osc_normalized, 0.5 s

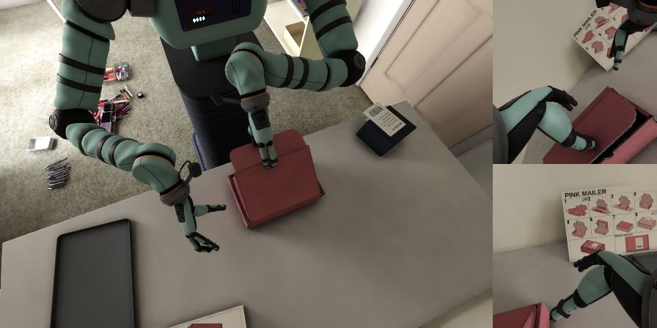R 561 -175 933, 32 66 -68, 85 -52 -11, 79, tips 13 -7 104, 18 85 106, 3 85 105. L 440 -16 977, 21 1 -98, -98 -1 -21, 61, tips 13 -3 104, 18 -76 105, 3 -77 105. Base. Camera 656 -141 1473, -38 15 -91, 36 93 0

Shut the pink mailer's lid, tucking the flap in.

[0.366, 0.124, -0.167, -0.035, -0.007, 0.505, -0.97, 0.000, 0.000, 0.000, 0.000, 0.000, 0.000, 0.000, 0.000, 0.000, 0.000, 0.000, 0.000, 0.000, 0.000, 0.000, -0.54, 0.000, 0.000, 0.000, 0.000, 0.000, 0.000, 0.000, 0.000, 0.000, 0.000, 0.000, 0.000]
